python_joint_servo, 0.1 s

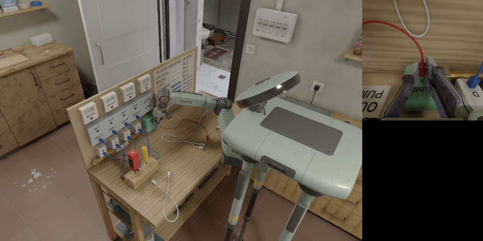R joints 55 94 -76 100 86 -93 45, 789 -41 897, 26 0 -97, 0 100 0, 13. Torso joints 594. Base. Camera -125 860 1919, 49 -62 -62, -78 -63 1
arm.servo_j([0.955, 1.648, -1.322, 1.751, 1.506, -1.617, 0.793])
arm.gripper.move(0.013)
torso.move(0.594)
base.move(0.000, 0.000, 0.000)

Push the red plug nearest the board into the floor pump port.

arm.servo_j([0.935, 1.653, -1.324, 1.713, 1.516, -1.628, 0.767])
arm.gripper.move(0.000)
